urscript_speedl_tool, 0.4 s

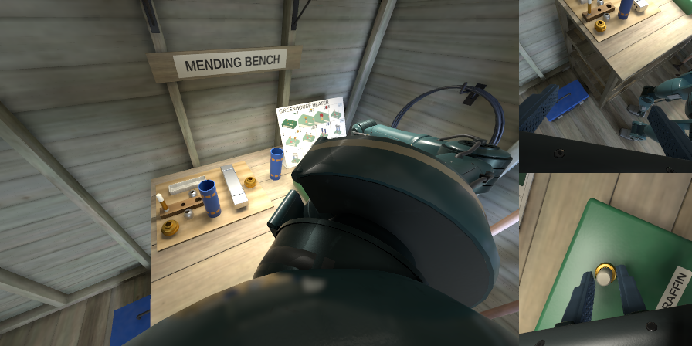R 395 476 597, 17 95 26, 83 0 -55, 28. L -425 233 -102, 23 73 65, 93 2 -36, 110. Base. Head -57 41. Camera 578, 0 66 75, 100 0 0

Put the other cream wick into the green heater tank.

speedl(in_tool([-0.019, -0.047, -0.103, 0.05, 0.00, -0.14]), a=5) # right
rq_move(191) # right
speedl(in_tool([0.000, 0.000, 0.000, 0.00, 0.00, 0.00]), a=5) # left
rq_move(0) # left
set_base([0.000, 0.000, 0.000])
set_head([0.00, 0.00])
